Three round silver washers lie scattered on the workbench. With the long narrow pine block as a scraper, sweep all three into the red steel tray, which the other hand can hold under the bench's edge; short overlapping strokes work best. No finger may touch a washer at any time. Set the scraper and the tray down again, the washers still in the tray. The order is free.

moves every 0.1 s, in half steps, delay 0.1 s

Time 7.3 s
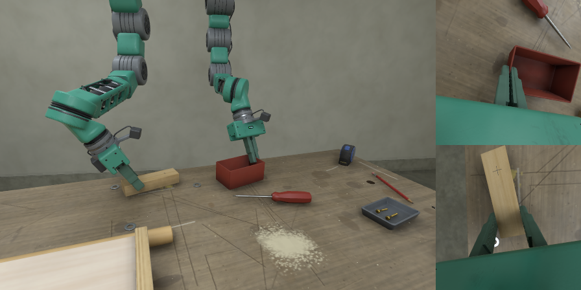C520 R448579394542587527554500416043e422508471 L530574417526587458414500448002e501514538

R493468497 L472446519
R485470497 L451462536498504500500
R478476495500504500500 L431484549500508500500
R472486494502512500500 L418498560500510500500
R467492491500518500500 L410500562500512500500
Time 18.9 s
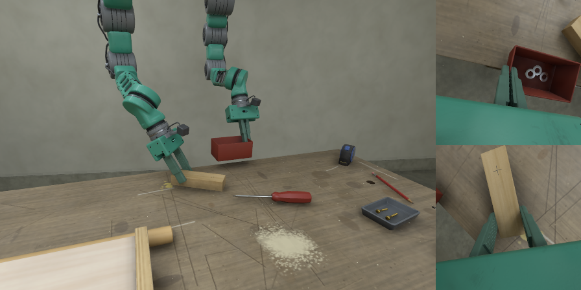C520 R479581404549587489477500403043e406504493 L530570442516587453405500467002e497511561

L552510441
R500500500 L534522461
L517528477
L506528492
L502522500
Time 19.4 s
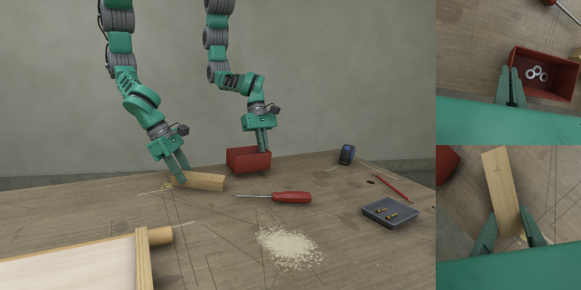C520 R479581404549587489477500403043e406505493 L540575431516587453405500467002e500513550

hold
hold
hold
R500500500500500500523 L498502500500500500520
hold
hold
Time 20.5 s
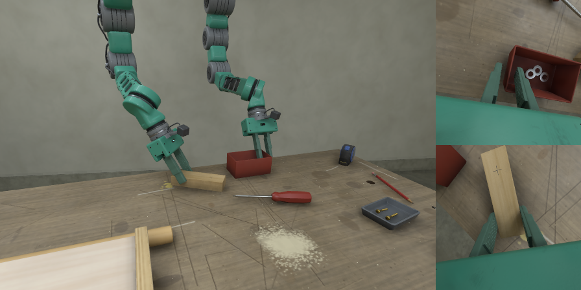C520 R480581404549587489477500403045e406505493 L540577430516587453405500467026e500513550

hold
hold
hold
hold
R500498500 L500498500
R500488500 L500488500
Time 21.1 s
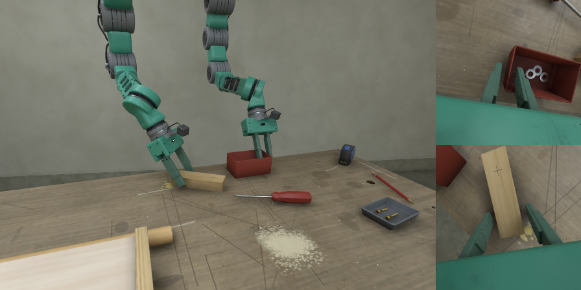C520 R479581404549587489477500403066e406505493 L540577431516587453405500467026e500513550

R500474500 L500474500
R500458500 L500456500
R497446503 L499444502
R488438503 L494438512
R479436505 L492438520
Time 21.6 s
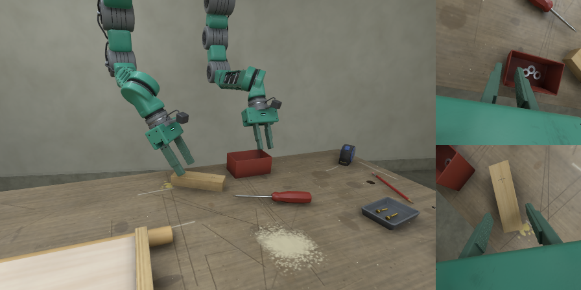C520 R478569404549587488477500403066e406502496 L540565432516586452405500467026e500512552

R473442506 L491442525
R473448506 L492448527
R479460505 L493460522
R486474503 L495476515
R494488501 L497488505
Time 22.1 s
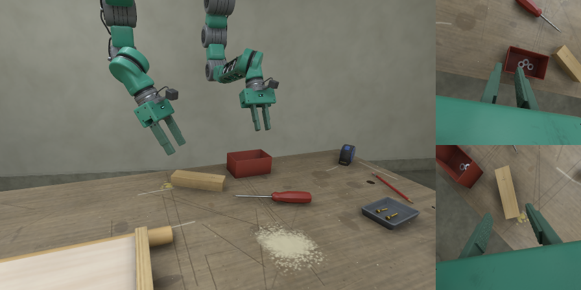C520 R472557406549587489477500403066e407498501 L538553438516587452405500467026e498510557

hold
L500500500
hold
hold
hold
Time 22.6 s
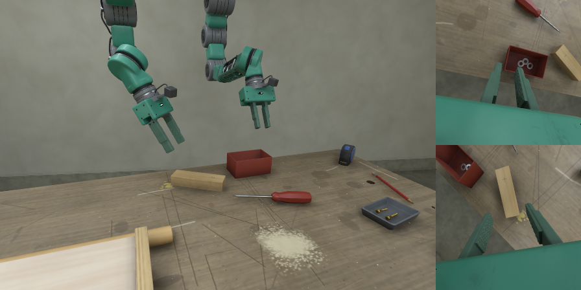C520 R472557406549587489477500403066e407498501 L537553438516587453405500467026e498510557

hold
hold
hold
hold
hold
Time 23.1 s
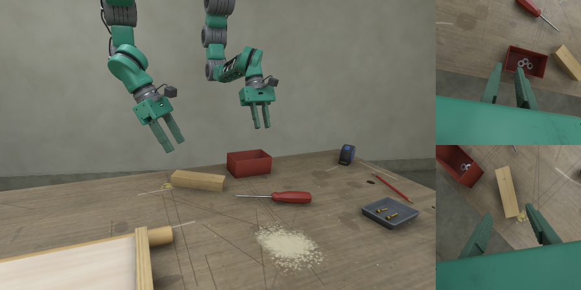C520 R472557406549587489477500403066e407498501 L537553438516587453405500467026e498510557

done
